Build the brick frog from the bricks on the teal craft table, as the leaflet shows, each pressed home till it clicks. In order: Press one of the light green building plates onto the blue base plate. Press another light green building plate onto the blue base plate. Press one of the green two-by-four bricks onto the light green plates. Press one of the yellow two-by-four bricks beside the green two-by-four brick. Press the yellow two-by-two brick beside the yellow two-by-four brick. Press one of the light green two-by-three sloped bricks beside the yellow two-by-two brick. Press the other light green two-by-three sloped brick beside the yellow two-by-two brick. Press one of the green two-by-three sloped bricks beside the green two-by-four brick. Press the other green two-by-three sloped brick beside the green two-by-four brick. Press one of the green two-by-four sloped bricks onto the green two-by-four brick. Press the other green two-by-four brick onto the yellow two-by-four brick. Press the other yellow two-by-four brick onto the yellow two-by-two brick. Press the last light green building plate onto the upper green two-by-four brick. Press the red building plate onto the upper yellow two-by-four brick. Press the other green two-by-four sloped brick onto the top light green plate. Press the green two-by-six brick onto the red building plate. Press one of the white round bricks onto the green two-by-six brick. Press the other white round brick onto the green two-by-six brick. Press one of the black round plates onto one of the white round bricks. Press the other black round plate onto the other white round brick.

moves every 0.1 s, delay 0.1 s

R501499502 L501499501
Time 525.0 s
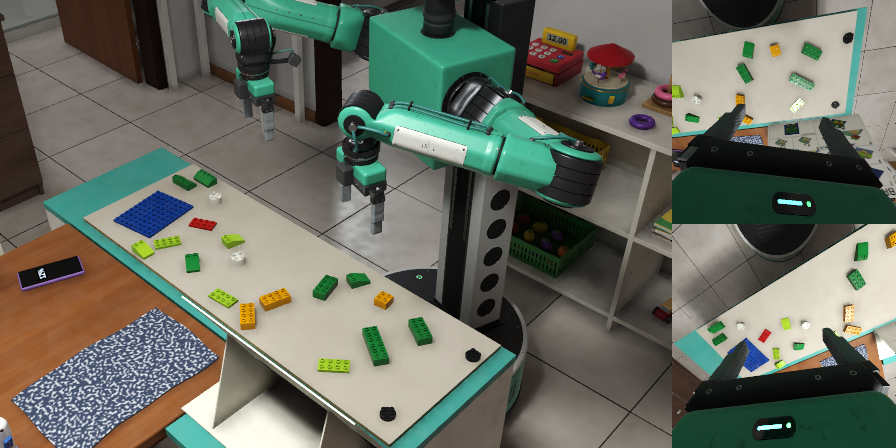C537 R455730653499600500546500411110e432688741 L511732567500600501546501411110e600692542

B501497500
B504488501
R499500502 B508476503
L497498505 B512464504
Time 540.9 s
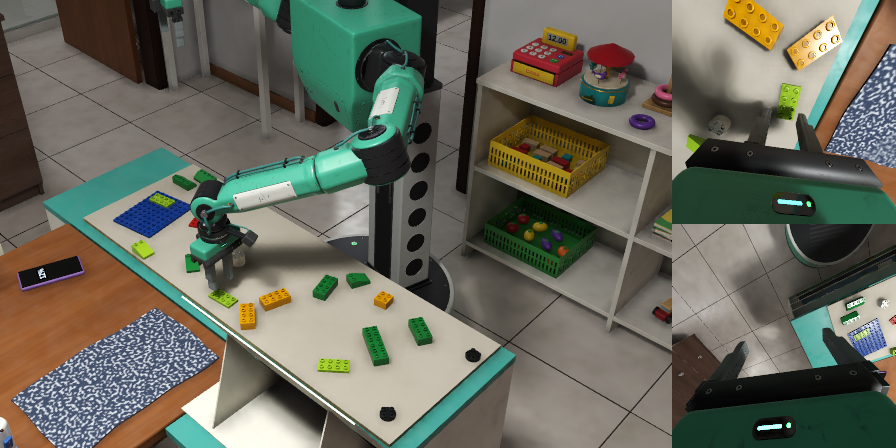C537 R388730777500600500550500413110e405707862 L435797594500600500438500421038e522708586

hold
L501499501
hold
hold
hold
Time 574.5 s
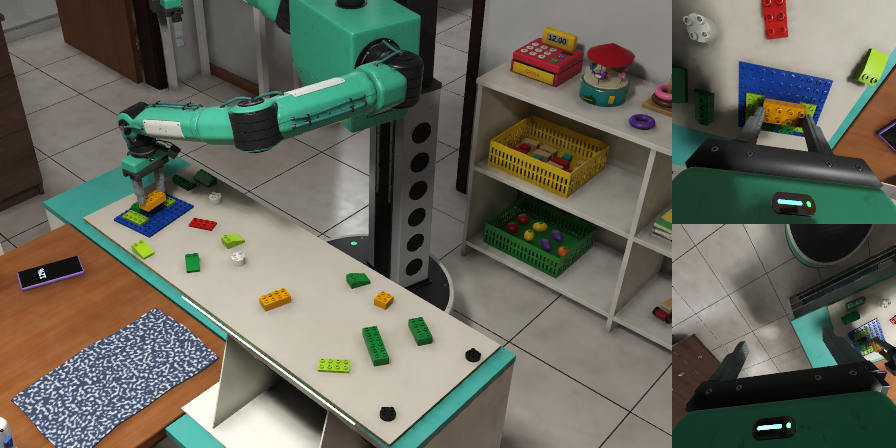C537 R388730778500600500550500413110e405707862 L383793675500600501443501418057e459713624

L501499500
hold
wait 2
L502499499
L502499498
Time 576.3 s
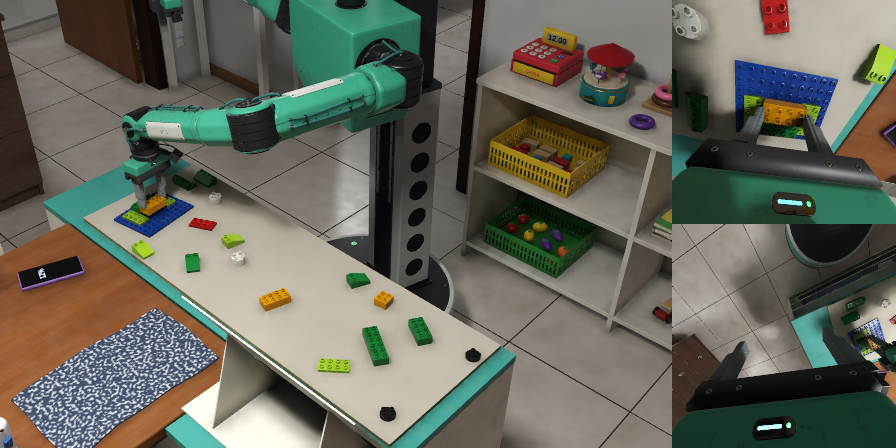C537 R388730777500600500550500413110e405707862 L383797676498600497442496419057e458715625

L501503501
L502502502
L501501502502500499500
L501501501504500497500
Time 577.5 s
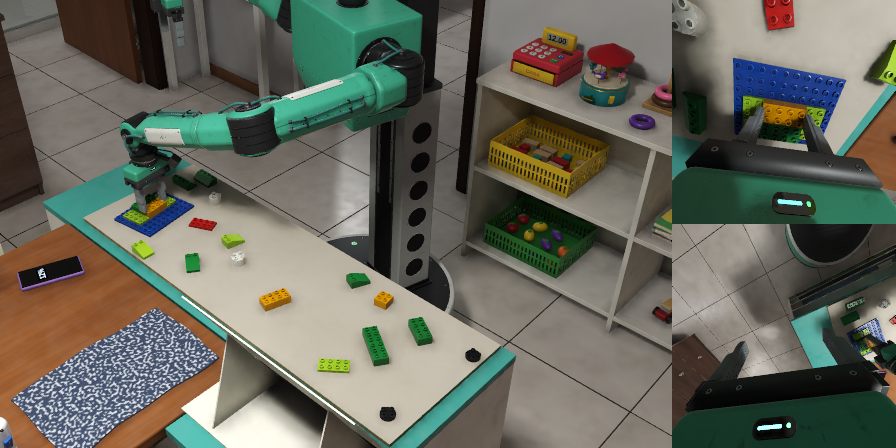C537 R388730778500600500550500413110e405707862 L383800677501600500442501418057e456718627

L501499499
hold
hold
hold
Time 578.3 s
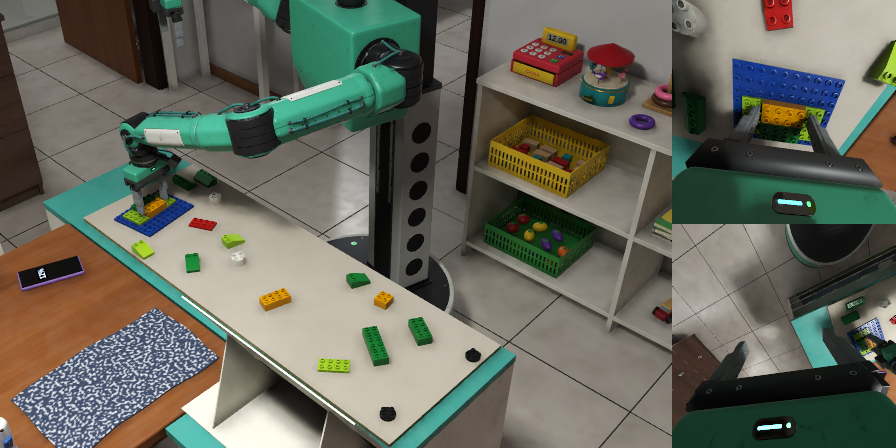C537 R388730777500600500550500413110e405707862 L383800676501600501442501418070e457718626

L502498500
L506492497
L513486492e509488489
L527486483
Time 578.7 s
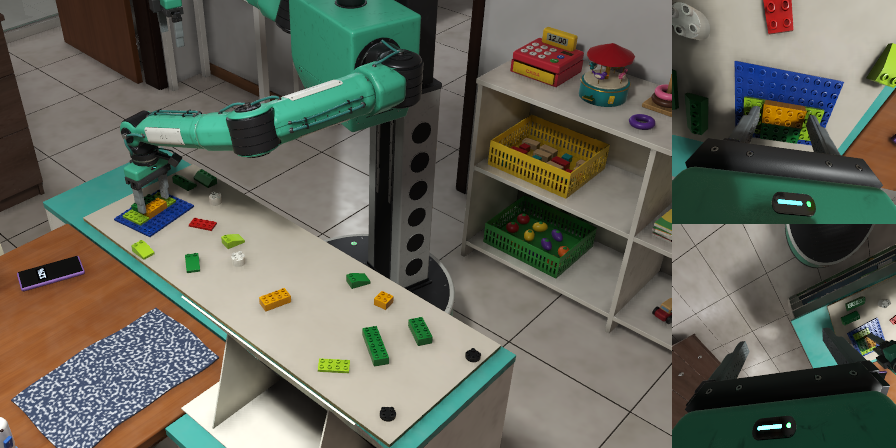C537 R388730777500600500550500413110e405707862 L384799676501600500442501419070e457717626

L541491475500500500475
L552496469
L556499466e544491460
L558500466e546493463
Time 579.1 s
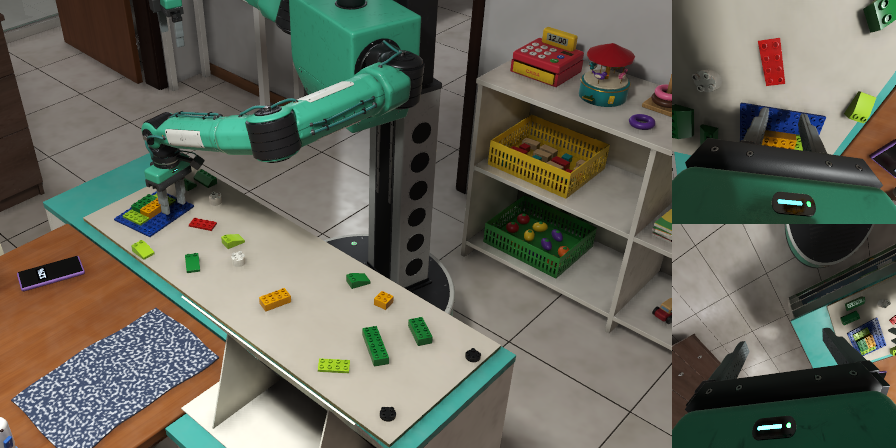C537 R388730777500600500550500413110e405707862 L401795665500600500442500418045e469712612

L558499466e550493465
L558500466e554496467
L558500465e557497470
L558500465e559498474
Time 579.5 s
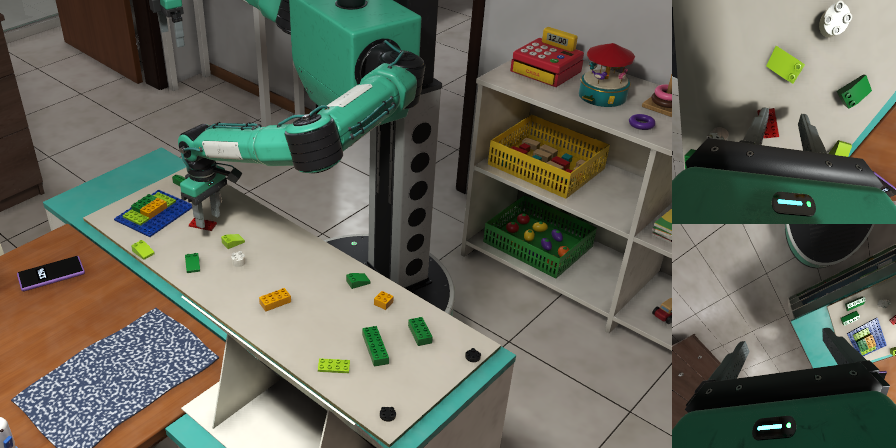C537 R388730778500600500550500413110e405707862 L424795651500600500442500419045e490709597

L558500465e563499477
L558500466e566501481
L558499466e568502486
L557500466e570504491
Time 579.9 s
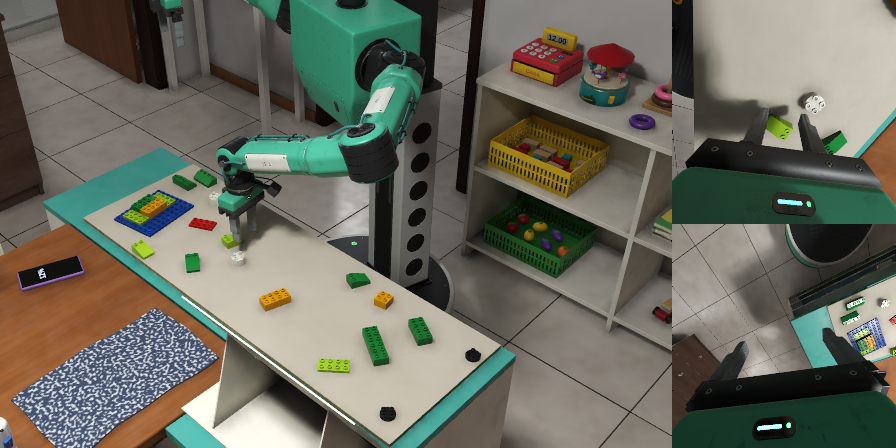C537 R388730777500600500550500413110e405707862 L447795636500600500442500419045e517708587

L557500466e573506496
L557500466
L557500467
L557500467500501500500
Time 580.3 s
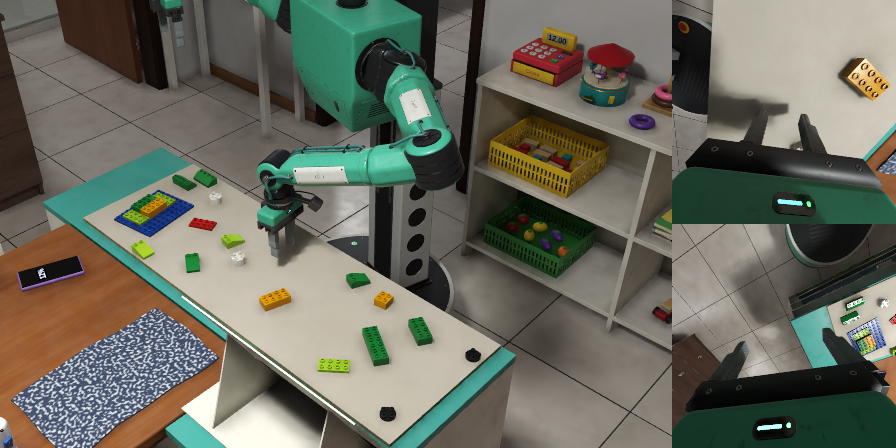C537 R388730777500600500550500413110e405707862 L471795621500600500442500419045e548711585

L557499467
L557500467
L556500466
L556500466e560519537
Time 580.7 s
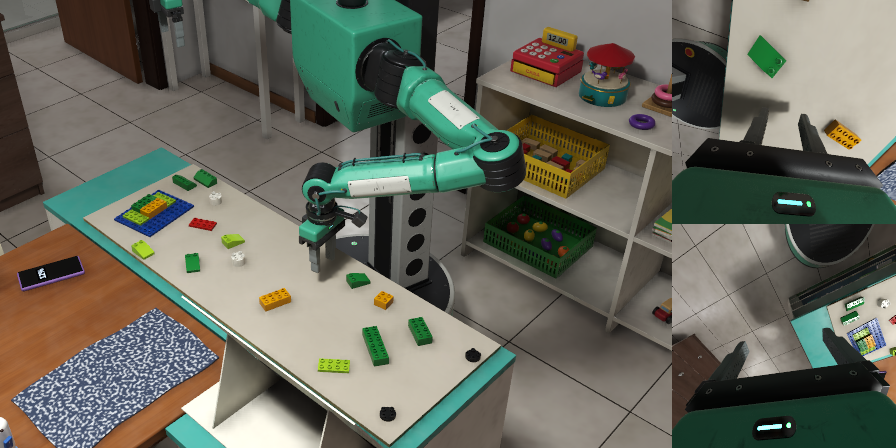C537 R388730777500600500550500413110e405707862 L494795606499600500441500419045e581718593

L555500467e554520539
L553500469e547519539
L548500472e536512534
L536502479500500499500e524508524
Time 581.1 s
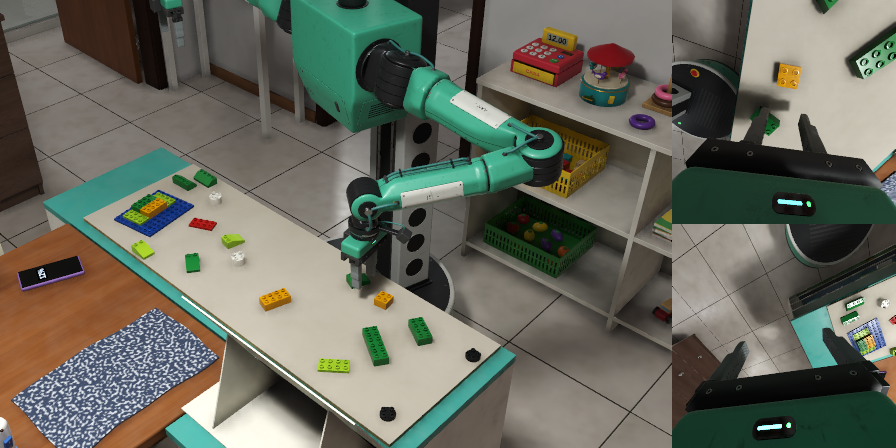C537 R388730777500600500550500413110e405707862 L517795592499600500441499419045e605726610

L524504486
L511503492
hold
hold
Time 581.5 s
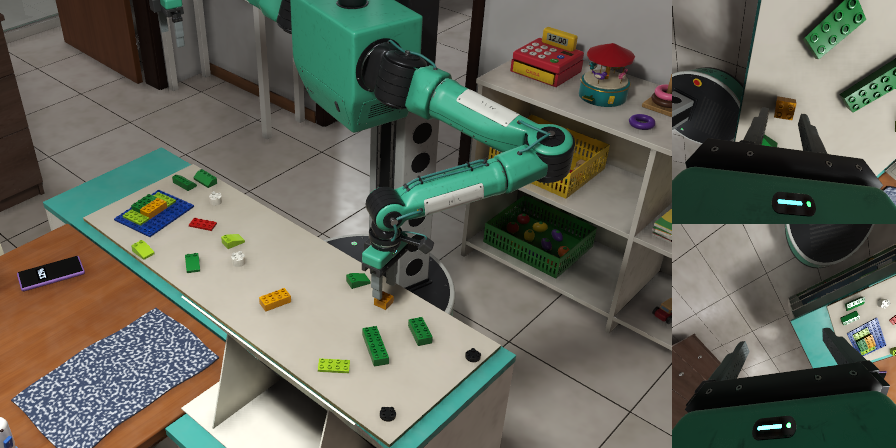C537 R388730777500600500550500413110e405707862 L525797587500600500441500419045e612728617

hold
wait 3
L500499502
hold
hold
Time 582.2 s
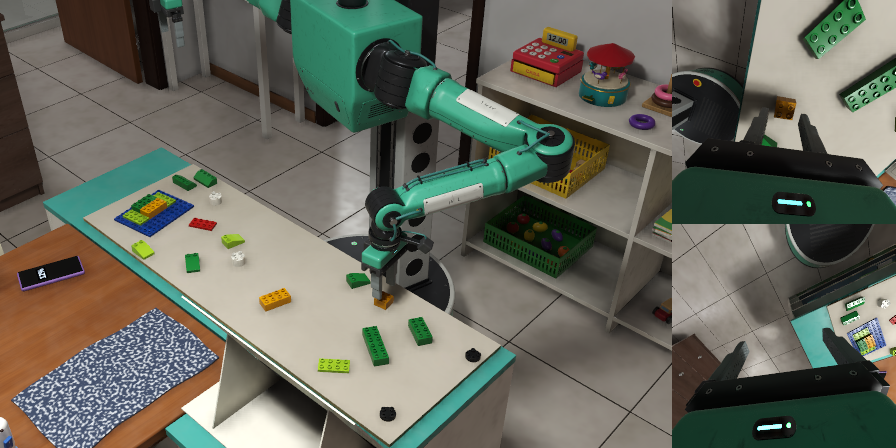C537 R388730777500600500550500413110e405707862 L525797587500600500441500419045e612728617

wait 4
L501507499
L501514499
L501516499
L500513500
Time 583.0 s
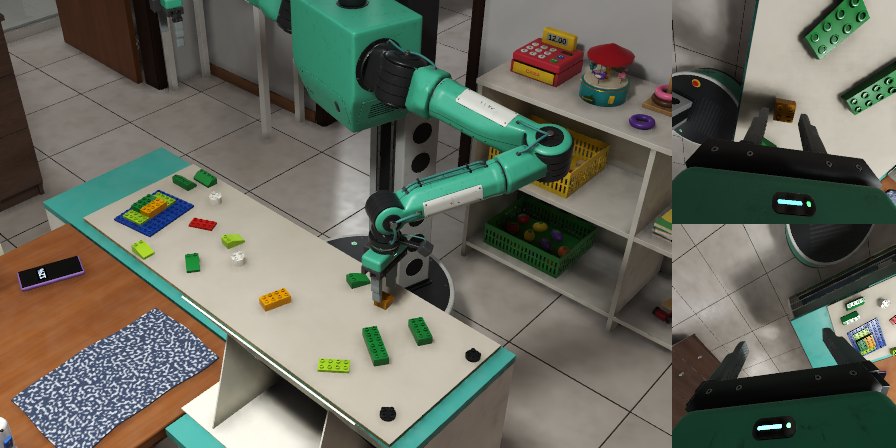C537 R388730777500600500550500413110e405707862 L525800587500600500441500419045e611727616

L500508500500500501500
L501504501
hold
hold
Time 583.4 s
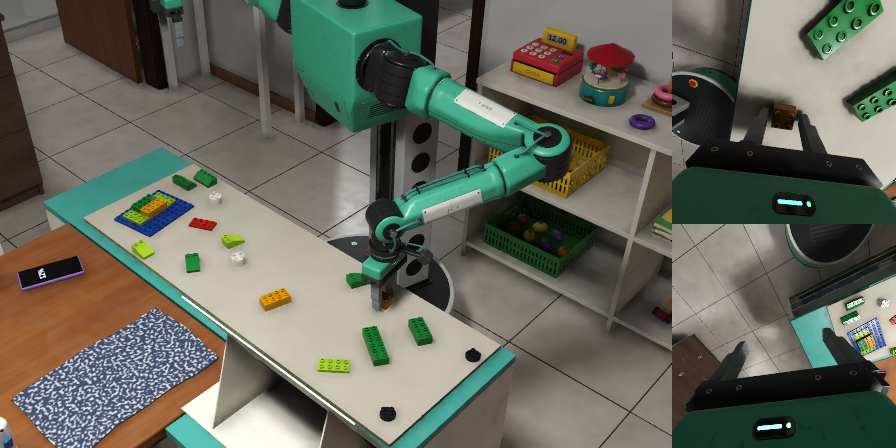C537 R388730777500600500550500413110e405707862 L525804587500600500441500419045e611727615

L500499500500500500460
L500500500500500500460
L500500501500500500461
hold
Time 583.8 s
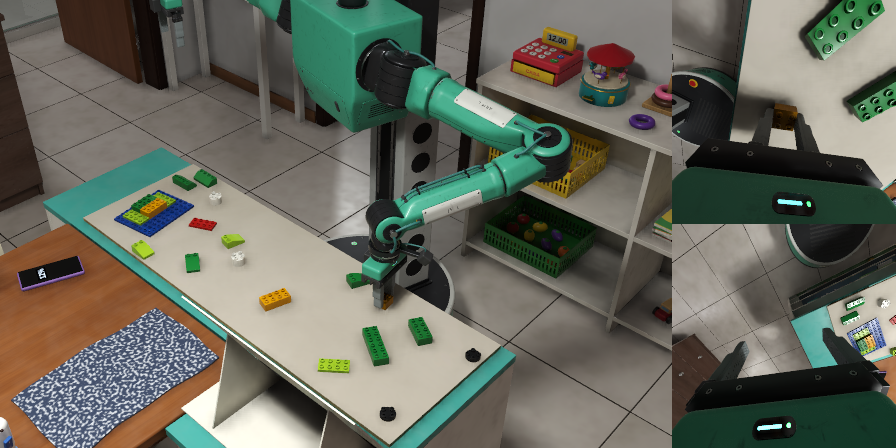C537 R388730777500600500550500413110e405707862 L525804586500600500441500419031e611727615

hold
hold
L500490501e501505502
L498480503
L487476509
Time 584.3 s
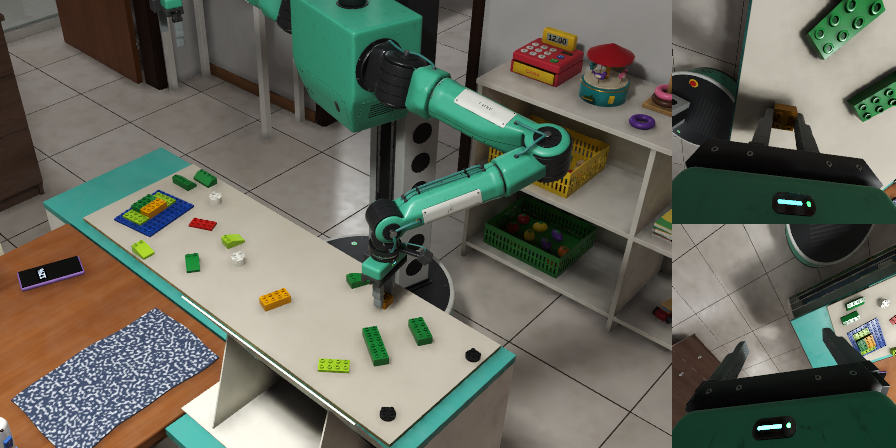C537 R388730777500600500550500413110e405707862 L525803587500600500441500419030e611727616

L474478517
L459485525
L450492530
L446497533500500500500
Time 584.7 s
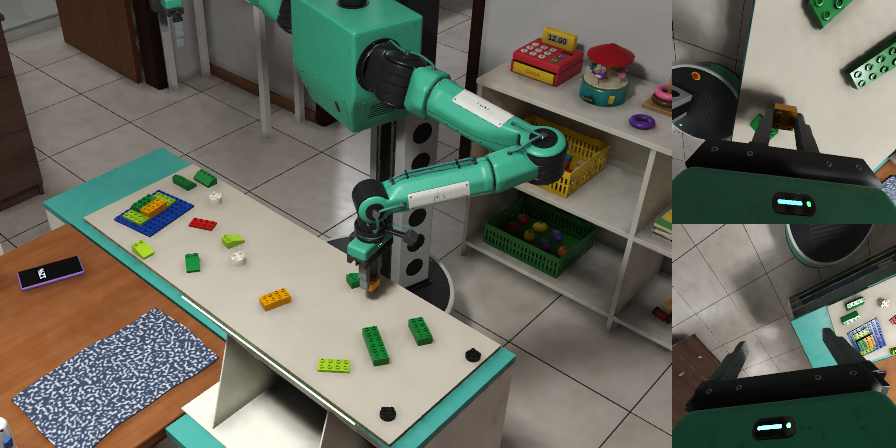C537 R388730777500600500550500413110e405707862 L517795592500600500441500419030e605725610

L446499534
L446499535
Re500501500 L446499535e430480467
L446499534
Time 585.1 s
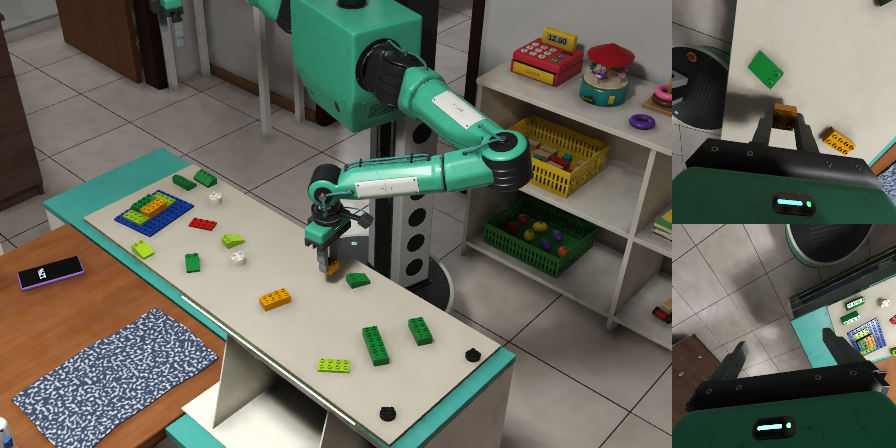C537 R388730777500600500550500413110e405707862 L492794607500600500441500419030e581718594

L445498533
L445499534
L445498533500500501500e421486493
L446499533
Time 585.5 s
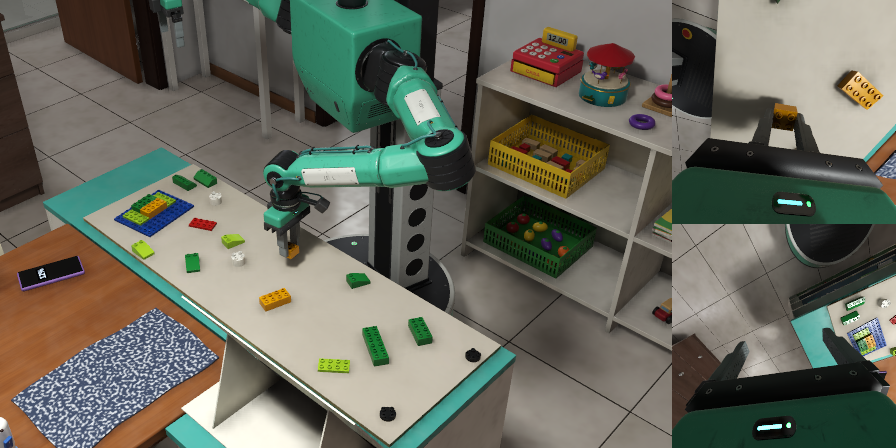C537 R388730777500600500550500413110e405707862 L469794622501600500441501419030e550711585

L445498533
L445499534
L445499534e432497514
L446499533e436498518
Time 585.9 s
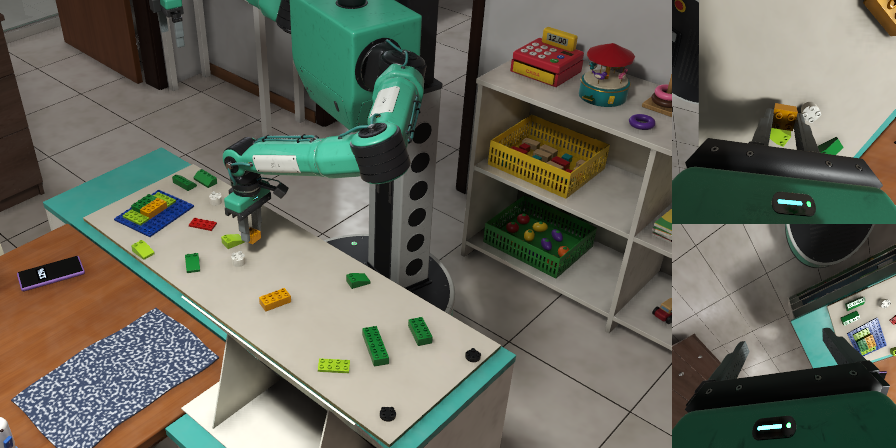C537 R388730777500600500550500413110e405707862 L446794637501600501441501419030e518708587

L446499533e439500522
L446499533500499501500e441503526
L445499533e444505529
L446498533e447506532
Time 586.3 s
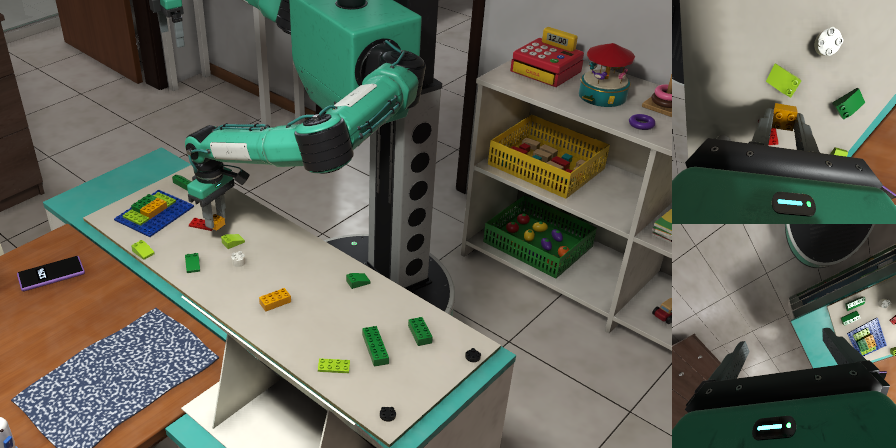C537 R388730777500600500550500413110e405708862 L423794651500600501442501419030e492707596

L447499533e450506535
L450499531
L455499527
L466502520
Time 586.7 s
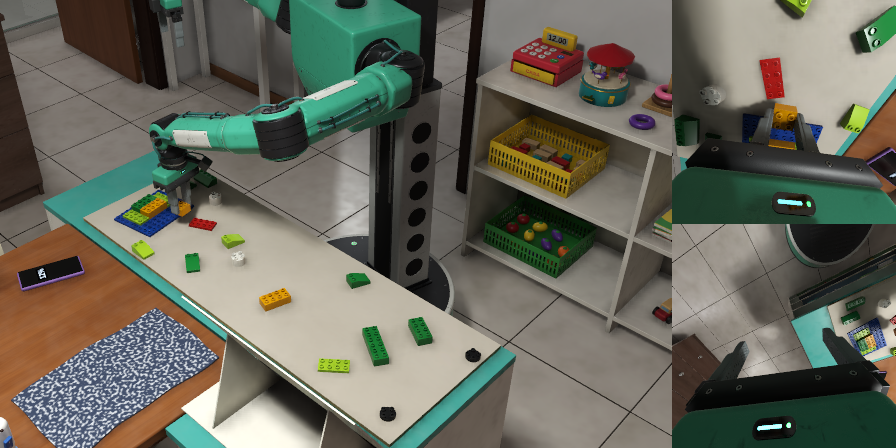C537 R388730778500600500550500413110e405707862 L401794666501600501442501418030e471710611

L478504512
L490503505
hold
hold
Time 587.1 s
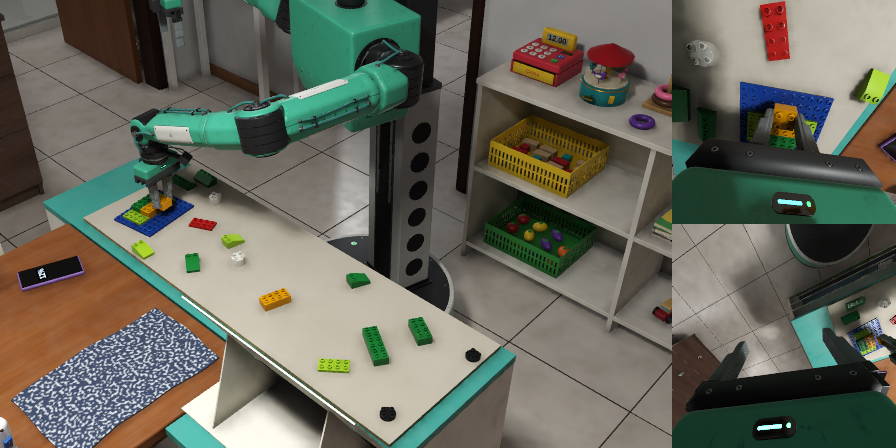C537 R388730777500600500550500413110e405707862 L390796672500600501442501418030e463713619

hold
hold
hold
L501499499
L502499498
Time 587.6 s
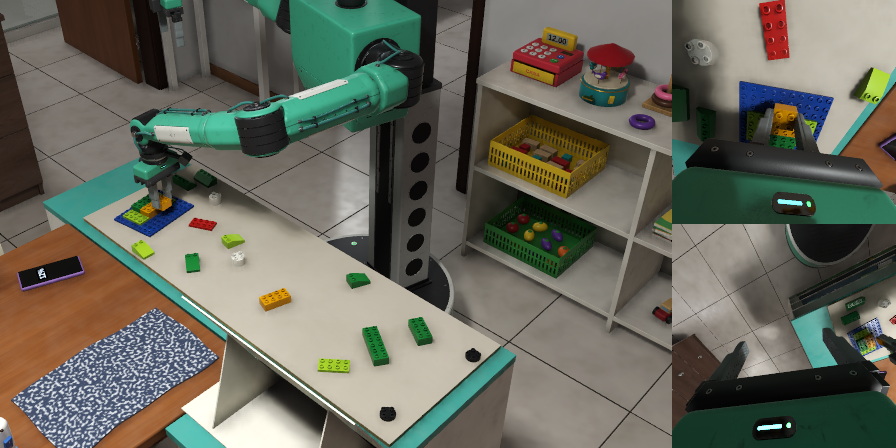C537 R388730777500600500550500413110e405707862 L390796672500600501442501418030e463713619

hold
hold
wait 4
L501502500
L501506500
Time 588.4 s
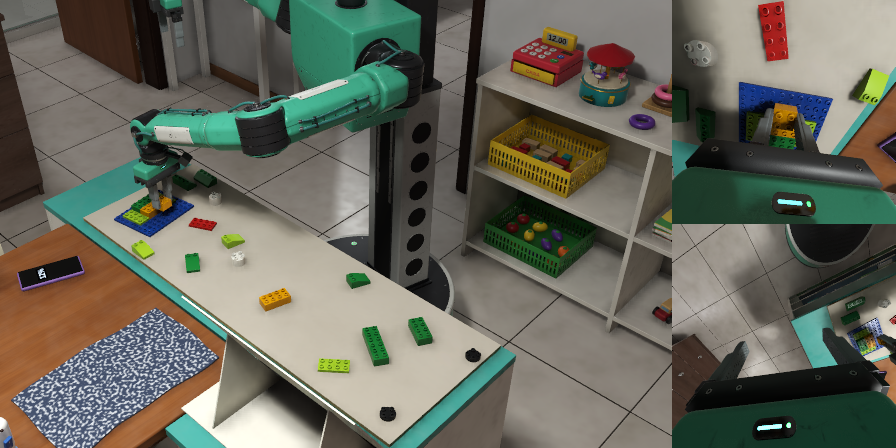C537 R388730777500600500550500413110e405707862 L390796672500600501442501418030e463713619

L501510500e496505504
L500511500e495505505
L499510501
L499509501
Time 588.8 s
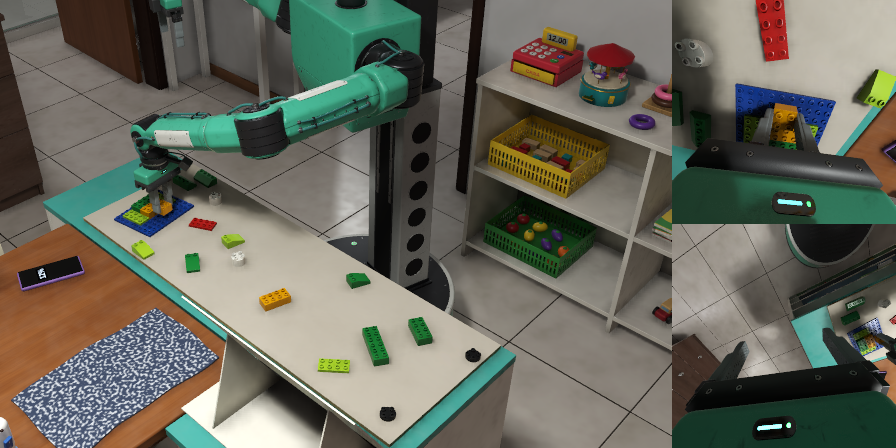C537 R388730777500600500550500413110e405707862 L390800672500600501442501418030e462714620

L499506500
L499504499
L500506499
L501511499
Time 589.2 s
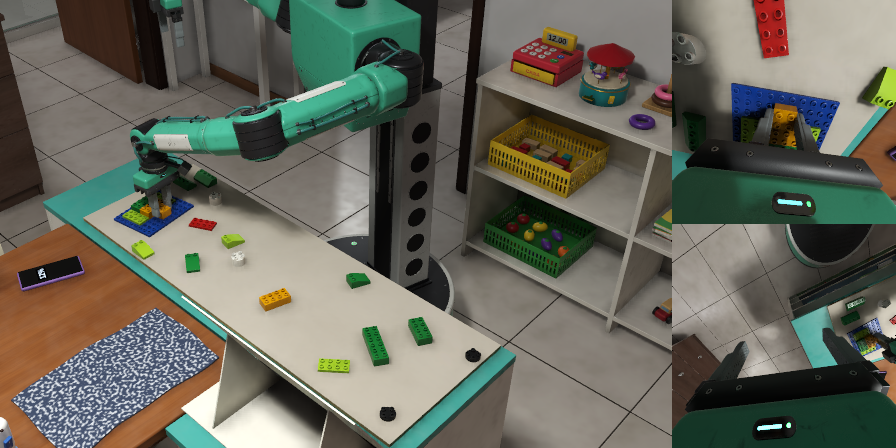C537 R388730777500600500550500413110e405707862 L389802672500600501442501419030e461716620

L501511499
L501508499
L501505499
L501501499
